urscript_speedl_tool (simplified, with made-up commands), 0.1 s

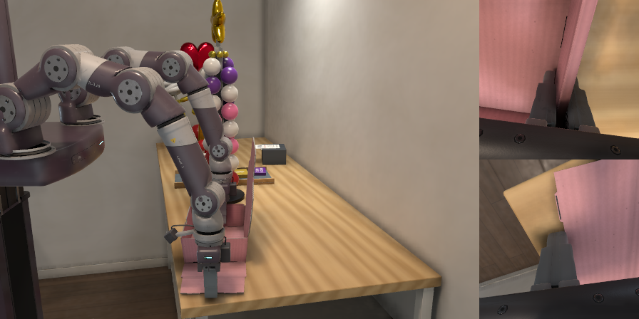R -71 557 951, 0 100 0, 0 0 100, 0. L -61 541 1354, -1 100 0, 0 0 100, 13. Base. Camera 572, 0 25 97, 100 1 0

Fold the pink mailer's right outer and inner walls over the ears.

right: speedl(in_tool([0.000, 0.017, -0.080, 0.00, 0.00, 0.00]), a=5)
right: rq_move(254)
left: speedl(in_tool([0.000, 0.000, 0.000, 0.00, 0.00, 0.00]), a=5)
left: rq_move(233)
set_base([0.000, 0.000, 0.00])
